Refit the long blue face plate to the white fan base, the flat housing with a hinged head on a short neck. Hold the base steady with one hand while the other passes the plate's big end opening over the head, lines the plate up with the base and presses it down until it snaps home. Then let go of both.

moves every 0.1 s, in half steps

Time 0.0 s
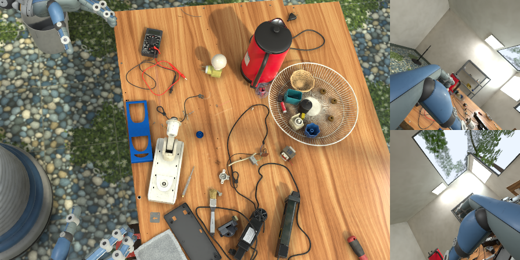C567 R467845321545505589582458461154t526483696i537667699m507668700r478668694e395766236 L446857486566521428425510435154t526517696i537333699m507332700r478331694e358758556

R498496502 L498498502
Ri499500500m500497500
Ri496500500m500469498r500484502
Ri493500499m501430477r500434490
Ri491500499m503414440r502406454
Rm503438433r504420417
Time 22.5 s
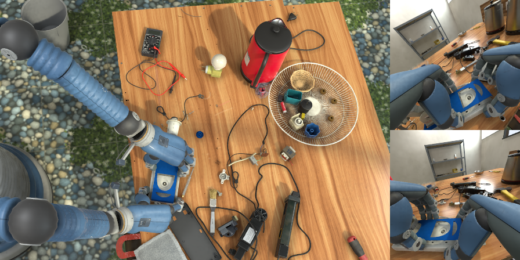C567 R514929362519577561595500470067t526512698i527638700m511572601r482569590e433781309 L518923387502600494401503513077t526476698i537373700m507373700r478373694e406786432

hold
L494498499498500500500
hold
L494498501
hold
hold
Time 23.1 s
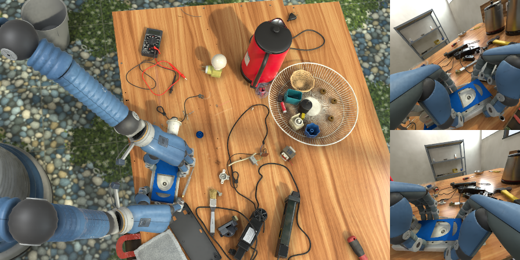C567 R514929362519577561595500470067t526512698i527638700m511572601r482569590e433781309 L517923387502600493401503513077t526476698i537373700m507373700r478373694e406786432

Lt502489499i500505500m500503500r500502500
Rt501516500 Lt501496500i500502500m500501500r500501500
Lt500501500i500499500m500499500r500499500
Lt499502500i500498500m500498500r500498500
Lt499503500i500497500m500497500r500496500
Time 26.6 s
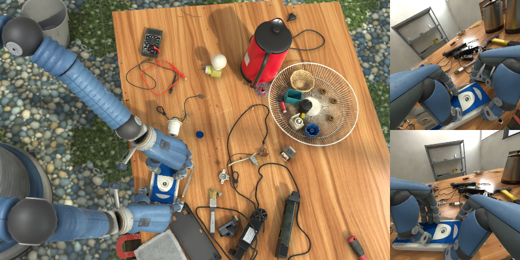C567 R514929362519577561595500470067t527513698i526639700m511572601r482569590e433781309 L518923385500600495401501513044t526461698i537391700m507391699r478390694e408791438

L489556502
L487558502m500499501
L487558502i500499500m500498501
Lt501498501
Lt501499501
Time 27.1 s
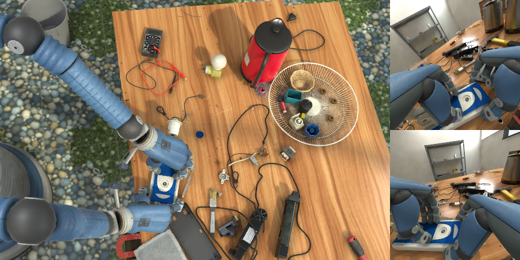C567 R514929362519577561595500470067t527513698i526638700m511572601r482569590e433781309 L518923385499600495401500513045t526462698i537391700m507391698r478390694e409793440

Lt501494500i500503500m500500501
Lt501489498i500506499m500501500
Rt500508500i501492500 L486552501t501492498i500503499m500499500r500498500
Rt500501500i500500501 L484538497t501503500i500492500m500489501r500489500e500528480
Rt500499500i500502500 L483512491t501517501i500479501m500480502r500482500e499512492
Rt500497500i500502500 L483474483499498494500t501522501i500476501m500478502r500482500e499486508
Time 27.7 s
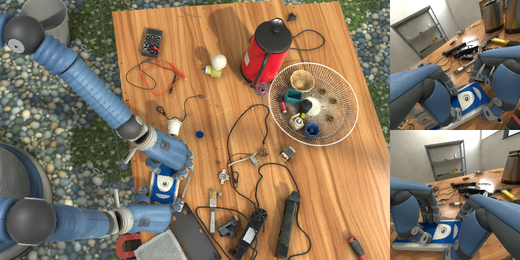C567 R514929362519577561595500470069t527511698i526640700m511572601r482569590e433781309 L518923384499600495401500512049t525462697i537387699m507386698r478379694e409793441

R498488500t500496500i500503500 L478434474499500492500t501526501i500476500m500479502r500487499e497462518
R494470497t500491500i500507500m500499505r500498504 L471396468499500492500t500510500i500489500m501485501e495444536
R488442488t500484500i500515500m500498511r500497509 L454382471499502494500t500502500i500498500m500496500e494438552
R482418476t500480500i501515500m500497512r500496510 L429394475499502496500i500502500m500501500e494440564
R472410466498500498500i501513499m499500510r500498510 L412414482498502498500m500503500e493446562
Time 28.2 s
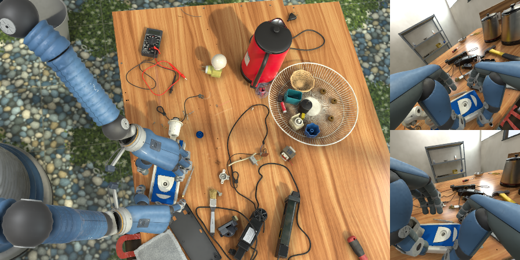C567 R513921360520577561595500470094t527494699i526657700m511569611r482565598e430773306 L510905378505600495401506512093t526484698i537366700m507365700r478366693e405774446

R459412460497498493500i500506499m499501507r500499507 L396436489e485442548
R440424460498498487500m500501505r500500505 L392458498i500501500e482446531
R424434461499498484500m500500503r500500503 L395478507m500501500e483456525
R411448467499498484500 L412490512e488472520
R403462474501498486500m500500501 L437498513e495488513
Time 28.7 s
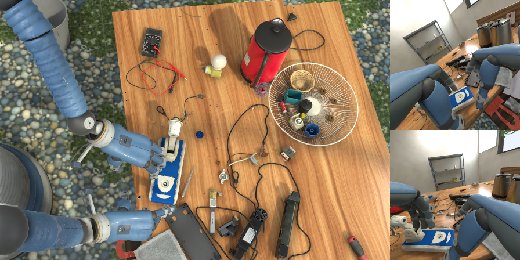C567 R500903350528576559595489470103t527487698i526663699m511570619r482564606e422757299 L488895376508599493401509512090t526483698i537367700m507367700r478366693e400759453

R402474482500498488500 L463500511e499498506
R408482489502498490500 L482500507501500504500e504506499
R424490494501498492500
R447494498
R467498500
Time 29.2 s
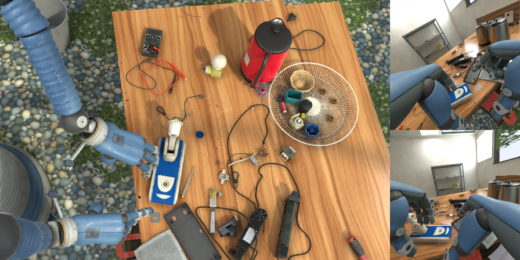C567 R481898346535573558593480469103t527487698i526663699m511570620r482564606e420756295 L484895377506600494401507512090t526483698i537367700m507367700r478366693e399757455

hold
R493498503500498500500
R498498502500498500500
R498498502
hold
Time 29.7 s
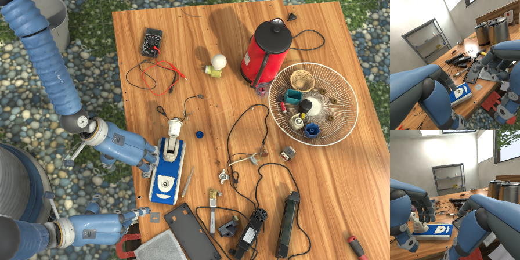C567 R480899347534573559594480470103t527487698i526663699m511570620r482564606e419756294 L484895377506600494401506512090t526483698i537367700m507367700r478366693e399757455

hold
hold
L497498506
hold
hold
L498498502
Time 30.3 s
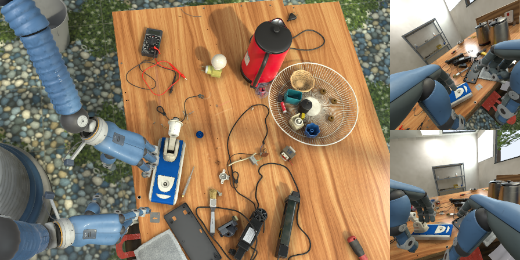C567 R480899347534573559594481471103t527487698i526663699m511570620r482564606e419756294 L484895378506600494401506512090t526483698i537367700m507367700r478366693e399757455

L498498502
hold
hold
hold
hold
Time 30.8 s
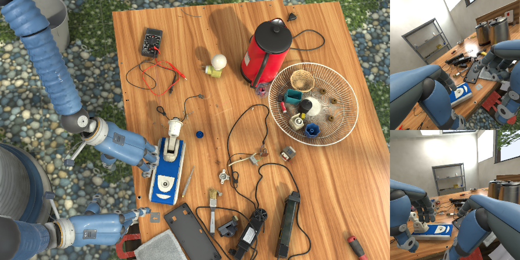C567 R480899347534573559594481471103t527487698i526663699m511570620r482564606e419756294 L484895378506600494401506512090t526483698i537367700m507367700r478366693e399757455

hold
